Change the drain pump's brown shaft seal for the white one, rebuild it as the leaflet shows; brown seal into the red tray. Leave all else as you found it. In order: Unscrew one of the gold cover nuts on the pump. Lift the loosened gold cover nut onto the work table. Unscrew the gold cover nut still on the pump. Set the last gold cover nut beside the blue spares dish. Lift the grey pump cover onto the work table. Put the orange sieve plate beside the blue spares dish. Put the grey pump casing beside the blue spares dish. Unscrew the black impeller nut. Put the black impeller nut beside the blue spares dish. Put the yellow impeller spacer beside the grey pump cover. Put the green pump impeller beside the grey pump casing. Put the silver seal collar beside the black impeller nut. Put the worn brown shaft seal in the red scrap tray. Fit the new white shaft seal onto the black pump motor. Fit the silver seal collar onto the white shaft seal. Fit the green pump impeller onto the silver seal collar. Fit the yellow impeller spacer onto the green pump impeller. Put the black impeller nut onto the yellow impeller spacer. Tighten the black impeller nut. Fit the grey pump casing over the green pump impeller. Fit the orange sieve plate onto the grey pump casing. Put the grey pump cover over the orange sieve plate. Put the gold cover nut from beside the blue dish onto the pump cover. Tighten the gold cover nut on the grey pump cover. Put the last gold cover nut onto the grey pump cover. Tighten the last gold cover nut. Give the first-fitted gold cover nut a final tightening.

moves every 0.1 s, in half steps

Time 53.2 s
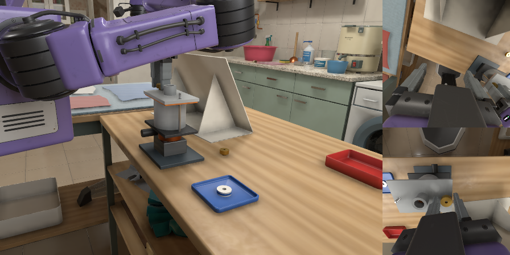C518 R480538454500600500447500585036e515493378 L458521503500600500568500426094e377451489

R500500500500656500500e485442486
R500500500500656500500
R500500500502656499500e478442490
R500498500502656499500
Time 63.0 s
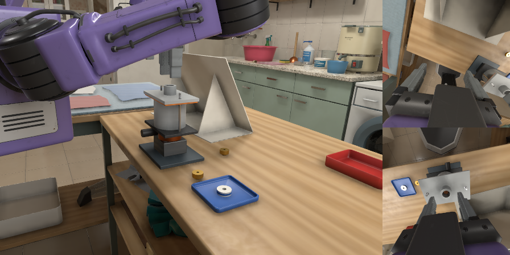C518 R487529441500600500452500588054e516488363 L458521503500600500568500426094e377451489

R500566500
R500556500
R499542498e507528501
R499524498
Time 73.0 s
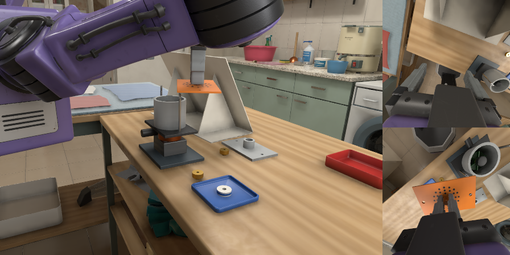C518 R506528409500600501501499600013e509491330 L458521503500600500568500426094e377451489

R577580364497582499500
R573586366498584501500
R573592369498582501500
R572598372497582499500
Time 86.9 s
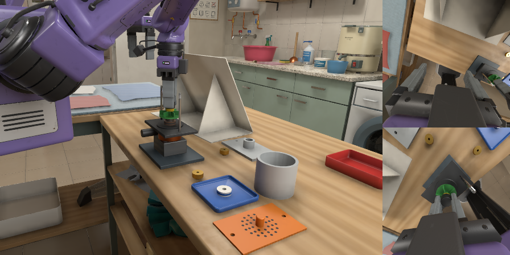C518 R487548441500600500494500400026e505468363 L458521503500600500568500426094e377451489

R500500500500354500500e536558495
R500500500500344500500
R500500500500344500500e532560500
R501500502500342500500
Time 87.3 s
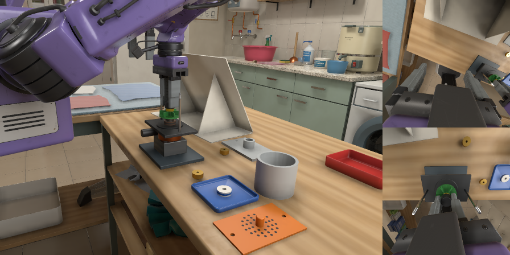C518 R487547441500600500571500429026e511477362 L458521503500600500568500426094e377451489

R500500500500344500500e526556501 L501500497
R500500500500344500500
R500500500500344500500e522554502
R500500500500342500500 L500500500
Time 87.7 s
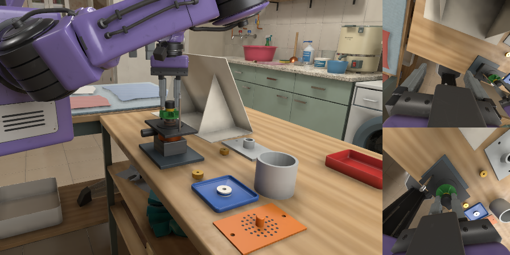C518 R487547441500600500599500510026e515486362 L458521503500600500568500426094e377451489

R500500500500342500500e517556506
R500500500500342500500
R500500500500342500500
R500500500500342500500e511550507
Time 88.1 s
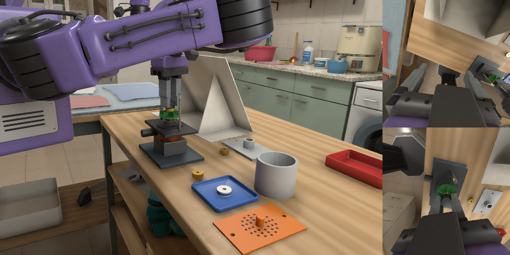C518 R487547441500600500554500584026e517494362 L458521503500600500568500426094e377451489

R500500500500344500500
R500500500500344500500e509554508
R500500500500344500500
R500500500500342500500e504550511
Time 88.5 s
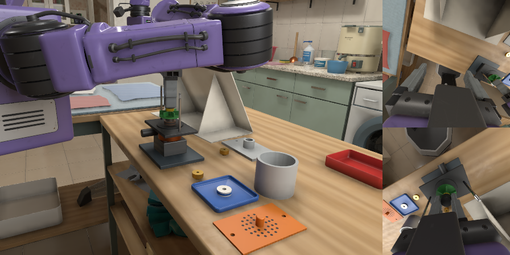C518 R487547441500600500469500595026e519502363 L458521503500600500568500426094e377451489

R500500500500342500500
R500500500500342500500e502554515
R500500500500342500500
R500500500500342500500e499556514
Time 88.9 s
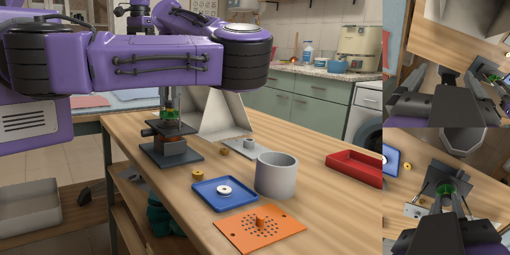C518 R487547441500600500406500535026e519510365 L458521503500600500568500426094e377451489

R500500500500344500500
R500500500500370500500
R500500500500418500500
R500500500500462500510
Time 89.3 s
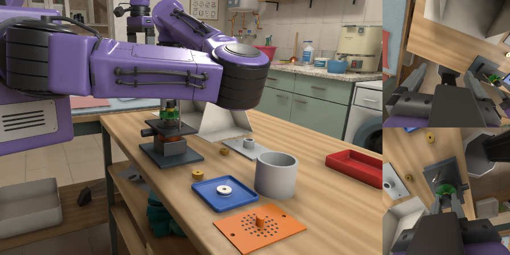C518 R487547441500600500408500461026e519517367 L458521503500600500568500426094e377451489

R500500500500492500500
R498500501500528500500e499496503
R498500501500576500500
R500500500500620500500e502462492
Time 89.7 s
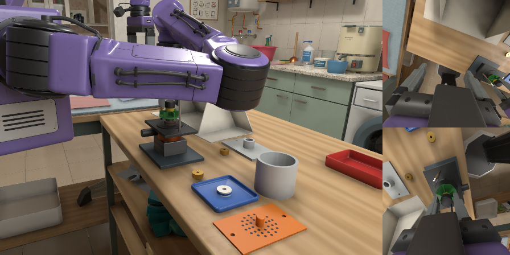C518 R487547441500600500405500469036e519516367 L458521503500600500568500426094e377451489

R500500500500646500500 L498500501
R500498500500654500500e500448488
R500498500500656500500
R500498500500656500500e499454487
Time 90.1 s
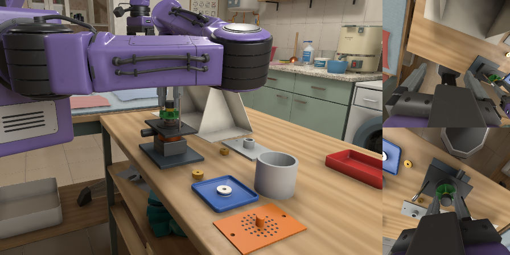C518 R487547441500600500414500550036e519508365 L458522503500600500568500426094e377452489

R500498500500656500500
R500500500500656500500e495452491
R500500500500656500500
R500500500500656500500e492454491
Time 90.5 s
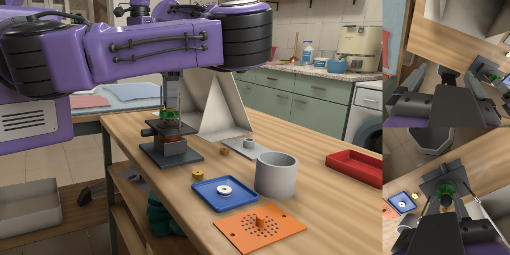C518 R487547441500600500485500599036e518500363 L458522503500600500568500426094e377451489

R500498500500658500500 L500498500
R500500500500658500500e490456494
R500498500500656500500
R499500498500656500500e486454496
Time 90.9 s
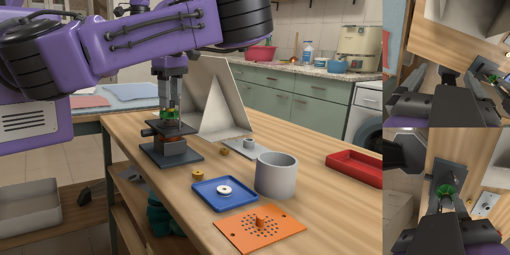C518 R487547441500600500567500574036e517492362 L458521503500600500568500426094e377451489

R499498498500656500500
R499500498500656500500e485456497
R500498500500656500500
R500500500500656500500e479452500
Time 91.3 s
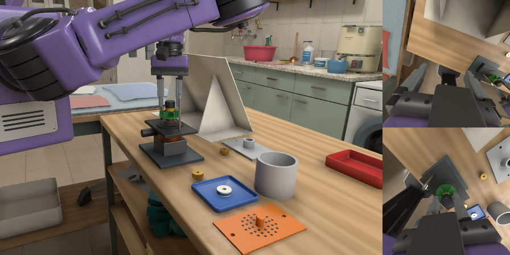C518 R487547441500600500600500495036e514484362 L458521503500600500568500426094e377451489

R501498502500656500500
R500500500500656500500e473448501
R500498500500656500500
R500500500500656500500e469448502
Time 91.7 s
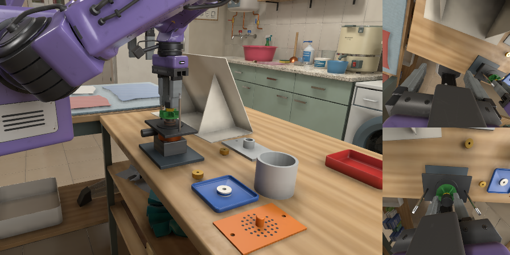C518 R487547441500600500559500419036e510475362 L458521503500600500568500426094e377451489

R500498500500656500500
R500500500500658500500e462446506
R500498500500656500500
R500500500500630500500e444436511
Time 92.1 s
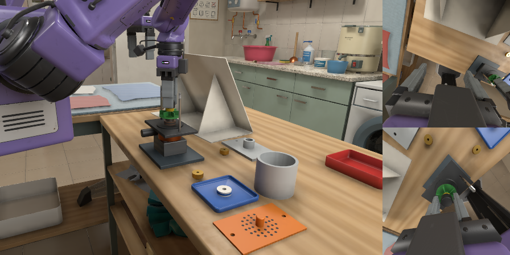C518 R487547441500600500474500403036e503466363 L458521503500600500568500426094e377451489

R500498500500582500500
R500498500502538499500
hold
R502500499
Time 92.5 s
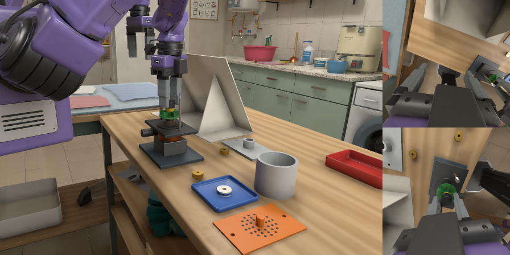C518 R487547441500600500441500419036e497459364 L458521503500600500568500426094e377451489

hold
R500500500500498500464
hold
R500500500500488500500
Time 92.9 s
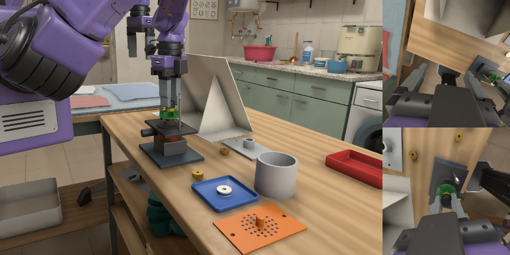C518 R487547441500600500442500419026e497460364 L458521503500600500568500426094e377451489

R500500500500448500500
R500500500500402500500e536538491
R500500500500368500500
R500500500500352500500e550560490
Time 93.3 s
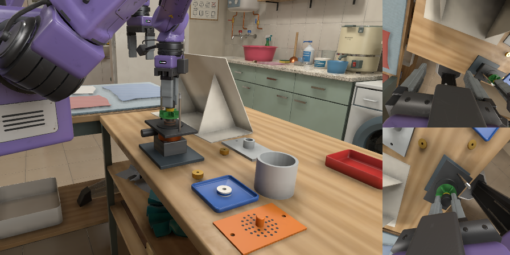C518 R487547441500600500480500402025e502464363 L458521503500600500568500426094e377451489

R500500500500348500500
R500500500500348500500e543562494
R500500500500348500500
R500500500500348500500e536560498
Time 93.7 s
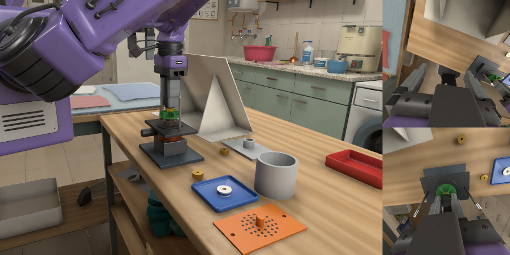C518 R487547441500600500562500421025e509473362 L458521503500600500568500426094e377451489

R500500500500346500500
R500500500500346500500e528556500
R500500500500346500500
R500500500500348500500e521554504
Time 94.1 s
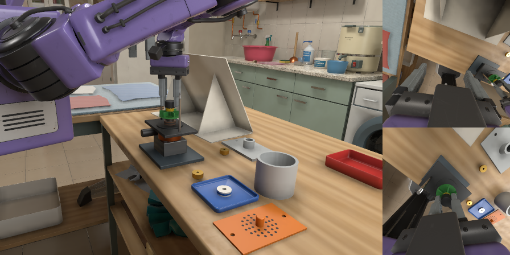C518 R487547441500600500600500497025e513482361 L458521503500600500568500426094e377451489

R500500500500348500500
R500500500500348500500e518552503
R500500500500346500500
R500500500500346500500e515550505
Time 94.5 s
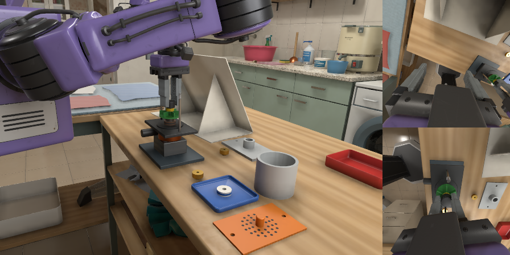C518 R487547441500600500567500574025e516490362 L458521503500600500568500426094e377451489

R500500500500346500500
R500500500500348500500e511552507
R500500500500348500500
R500500500500348500500
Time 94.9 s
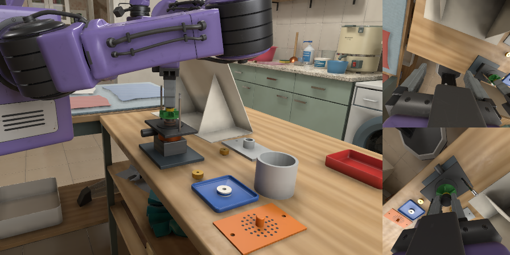C518 R487547441500600500487500599025e518498363 L458521503500600500568500426094e377451489

R500500500500346500500e507548508
R500500500500346500500
R500500500500346500500e504554511
R500500500500348500500
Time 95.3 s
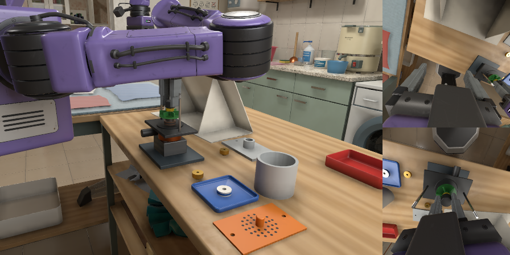C518 R487547441500600500416500554025e519506364 L458521503500600500568500426094e377451489

R500500500500348500500e501554513 Le500500500
R500500500500356500500
R500500500500394500500
R500500500500442500510
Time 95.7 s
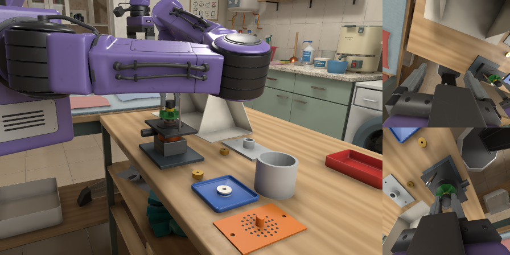C518 R487547441500600500403500477025e519513366 L458521503500600500568500426094e377451489

hold
R500500500500506500500
R498500501500552500500e500486500
R498500501500600500500
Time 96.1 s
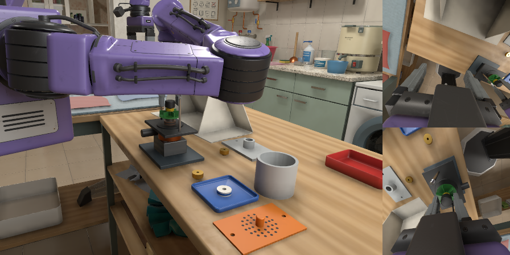C518 R487547441500600500403500475035e519514366 L458521503500600500568500426094e377451489

R500498500500636500500
R500498500500652500500e499448487
R500498500500656500500
R500500500500656500500e497456490
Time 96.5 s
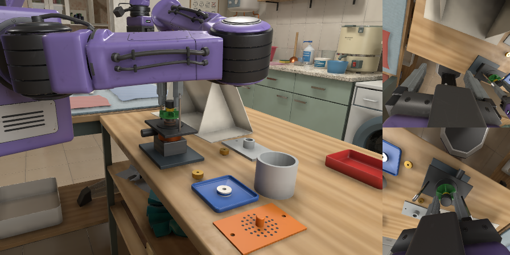C518 R487547441500600500414500552035e519506365 L458521503500600500568500426094e377451489

R500500500500656500500
R500500500500656500500e494452490
R500500500500656500500e492452491
R500498500500656500500
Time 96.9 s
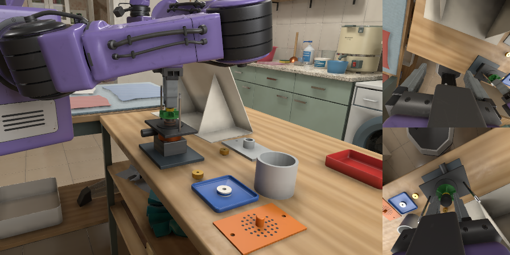C518 R487547441500600500486500599035e518498363 L458521503500600500568500426094e377451489

R500498500500656500500e488452495
R500498500500658500500e488454495
R500500500500658500500
R500500500500656500500e485454497
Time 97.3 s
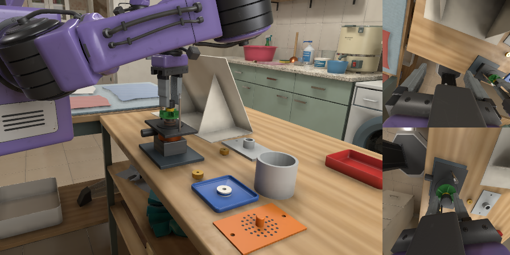C518 R487547441500600500568500573035e516490362 L458521503500600500568500426094e377451489

R501500497500656500500
R501498497500656500500e480452498
R500498500500656500500
R498498501500656500500e476450502
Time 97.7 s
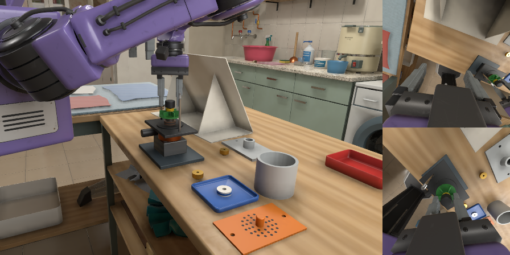C518 R487547441500600500600500493035e513481361 L458521503500600500568500426094e377451489

R498500501500656500500
R500500500500656500500e471448502
R500500500500656500500
R500498500500656500500e464446505
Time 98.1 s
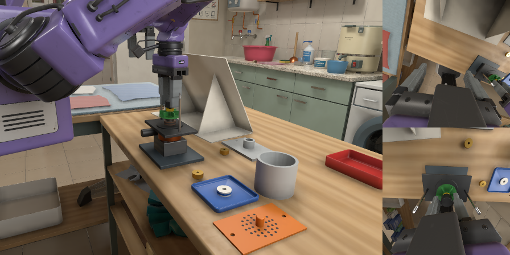C518 R487547441500600500558500418035e508472362 L458521503500600500568500426094e377451489

R500498500500656500500
R500498500500656500500e456446507
R500498500500656500500
R500500500500648500500
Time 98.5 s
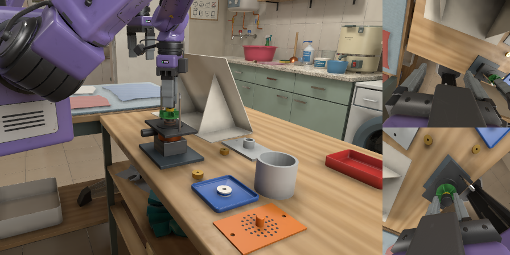C518 R487547441500600500473500404035e501463363 L458521503500600500568500426094e377451489

R502500499500608500500
R502500499500560500500
hold
hold
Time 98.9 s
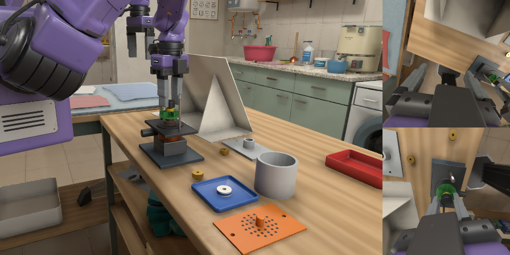C518 R487547441500600500432500427035e495457365 L458521503500600500568500426094e377451489

R500500500
hold
R498498501500498500464
R500500500500496500500
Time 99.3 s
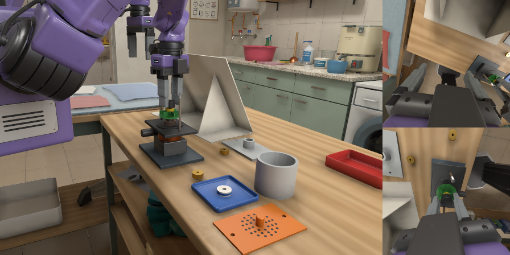C518 R487547441500600500432500427033e494457365 L458521503500600500568500426094e377451489

R500500500500470500500
R500500500502424499500e532528491
R500500500502382499500e548546487
R500500500502356499500
